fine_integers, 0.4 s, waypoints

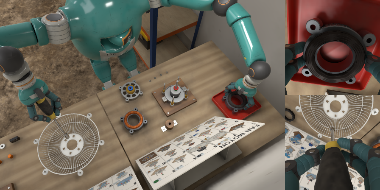R 439 -371 260, 35 0 -94, -52 83 -19, 15, tips 0 -17 145, 12 15 146, -12 16 146. L 644 372 39, 1 0 -100, 98 20 1, 82, tips 0 54 146, 12 -46 146, -12 -44 145. Base. Camera 845 -201 930, -43 19 -88, 46 89 -3
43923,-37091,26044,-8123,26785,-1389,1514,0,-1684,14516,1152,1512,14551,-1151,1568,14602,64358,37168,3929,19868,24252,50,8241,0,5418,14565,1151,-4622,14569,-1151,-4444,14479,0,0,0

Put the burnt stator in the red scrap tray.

43843,-37126,26108,-8118,26772,-1389,46,0,412,13520,1152,-91,13849,-1152,-221,13815,64351,37117,4070,19877,24242,33,6754,0,1184,13862,1151,-1312,13831,-1151,-1227,13658,-4,2,-6
